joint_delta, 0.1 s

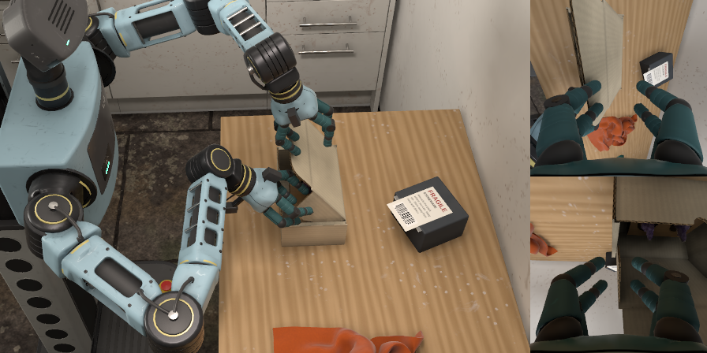R joints 78 46 -80 132 -144 88 168, 500 -100 938, 76 6 -65, -9 100 -1, 34, tips 19 -25 131, 19 25 131, -19 25 131, -19 -25 131. L joints 107 7 -79 76 -96 100 69, 524 -27 1055, 34 0 -94, 94 1 34, 45, tips 19 31 131, 19 -31 131, -19 -31 132, -19 31 131. Torso joints 598. Base. Camera 421 -910 2039, 1 63 -78, 100 -3 -1

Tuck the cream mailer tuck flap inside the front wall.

R493587520520586376364499t500499500i500500500m500500500r500500500 L500500500500500500500501t500501500i500500500m500500500r500500500 B500500500
